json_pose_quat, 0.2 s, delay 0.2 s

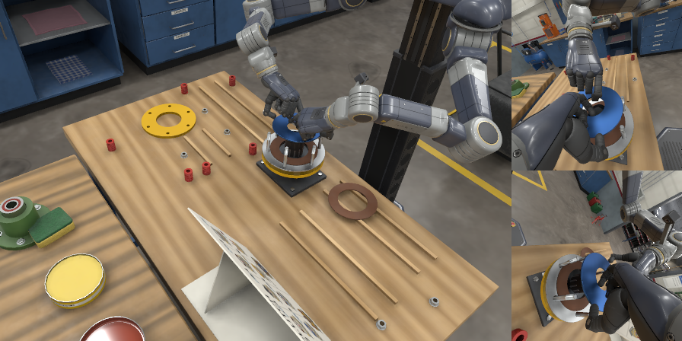R 528 -12 172, 29 19 -94, -46 88 4, 22, tips 16 22 107, 17 73 109, 6 46 63, -10 43 56, -22 42 51. L 490 79 171, -29 -18 -94, -47 88 -2, 22, tips 16 -22 107, 17 -73 108, 6 -45 63, -10 -43 56, -22 -41 51. Base. Camera 1196 664 896, -47 -54 -70, -78 62 4
{"right": {"position": [0.528, -0.012, 0.172], "rotation": [0.164, -0.233, 0.957, 0.059], "gripper": 0.022, "thumb": [0.016, 0.022, 0.107], "index": [0.017, 0.073, 0.109], "middle": [0.006, 0.046, 0.063], "ring": [-0.010, 0.043, 0.056], "little": [-0.022, 0.042, 0.051]}, "left": {"position": [0.490, 0.079, 0.171], "rotation": [0.164, 0.239, -0.956, 0.052], "gripper": 0.022, "thumb": [0.016, -0.022, 0.107], "index": [0.017, -0.073, 0.108], "middle": [0.006, -0.045, 0.063], "ring": [-0.010, -0.043, 0.056], "little": [-0.022, -0.041, 0.051]}, "base": [0.000, 0.000, 0.000]}

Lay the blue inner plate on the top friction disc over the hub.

{"right": {"position": [0.528, -0.012, 0.171], "rotation": [0.159, -0.237, 0.957, 0.057], "gripper": 0.007, "thumb": [0.017, 0.039, 0.101], "index": [0.020, 0.055, 0.100], "ring": [-0.011, 0.043, 0.057], "little": [-0.022, 0.041, 0.052]}, "left": {"position": [0.491, 0.078, 0.170], "rotation": [0.170, 0.240, -0.954, 0.051], "gripper": 0.007, "thumb": [0.017, -0.039, 0.099], "index": [0.020, -0.055, 0.101], "little": [-0.021, -0.041, 0.051]}}
